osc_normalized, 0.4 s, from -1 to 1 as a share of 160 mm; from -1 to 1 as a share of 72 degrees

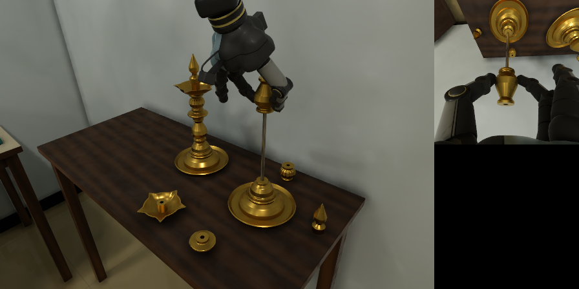R 694 -1 296, 48 9 -88, -19 98 -1, 41, tips 0 -34 175, 30 100 175, 0 30 178, -30 108 171. Camera 345 -462 522, 40 77 -50, 88 -48 -4

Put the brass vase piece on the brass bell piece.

[0.003, -0.003, -0.201, 0.000, 0.000, 0.000, 0.66, 0.000, 0.000, 0.000, 0.000, 0.000, 0.000, 0.000, 0.000, 0.000, 0.000, 0.000, 0.000]
